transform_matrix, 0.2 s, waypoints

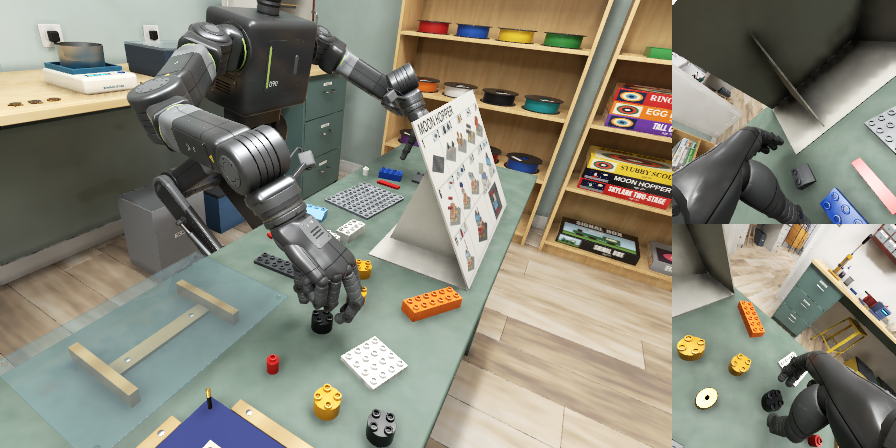R 632 -551 804, 0 0 -100, 99 10 0, 46, tips 15 16 124, 24 77 125, 6 78 125, -10 40 66, -22 39 60. L 528 89 819, 0 0 -100, -100 1 0, 96, tips 15 12 123, 21 -106 124, 4 -106 125, -13 -107 122, -28 -104 102. Base. Camera 855 -919 1173, -44 76 -49, 84 54 8
right matrix: -0.101 0.995 -0.003 0.632 0.995 0.101 0.002 -0.551 0.002 -0.003 -1.000 0.804; gripper: 0.046; thumb: 0.015 0.016 0.124; index: 0.024 0.077 0.125; middle: 0.006 0.078 0.125; ring: -0.010 0.040 0.066; little: -0.022 0.039 0.060
left matrix: -0.015 -1.000 -0.002 0.528 -1.000 0.015 0.001 0.089 -0.001 0.002 -1.000 0.819; gripper: 0.096; thumb: 0.015 0.012 0.123; index: 0.021 -0.106 0.124; middle: 0.004 -0.106 0.125; ring: -0.013 -0.107 0.122; little: -0.028 -0.104 0.102
base: 0.000 0.000 0.000

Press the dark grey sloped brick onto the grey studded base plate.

right matrix: -0.097 0.995 -0.004 0.632 0.995 0.097 0.000 -0.552 0.001 -0.004 -1.000 0.789; gripper: 0.045; thumb: 0.015 0.018 0.124; index: 0.024 0.076 0.125; middle: 0.006 0.077 0.125; ring: -0.010 0.041 0.066; little: -0.020 0.039 0.060
left matrix: 0.001 -1.000 -0.001 0.529 -1.000 -0.001 0.000 0.089 0.000 0.001 -1.000 0.819
base: 0.000 -0.001 0.000
